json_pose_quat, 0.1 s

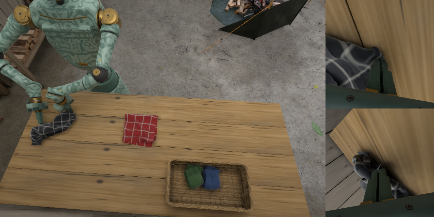R 544 -213 815, 80 17 -57, -59 22 -77, 2. L 444 -60 794, 0 0 -100, -86 51 0, 2. Base. Camera 990 580 1900, -48 -2 -88, -6 100 1
{"right": {"position": [0.544, -0.213, 0.815], "rotation": [0.404, -0.582, 0.668, -0.227], "gripper": 0.002}, "left": {"position": [0.444, -0.060, 0.794], "rotation": [0.001, -0.497, 0.868, -0.001], "gripper": 0.002}, "base": [0.000, 0.000, 0.000]}

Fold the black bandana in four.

{"right": {"rotation": [0.405, -0.582, 0.668, -0.227], "gripper": 0.000}, "left": {"position": [0.444, -0.060, 0.804], "rotation": [0.001, -0.498, 0.867, -0.001], "gripper": 0.000}}
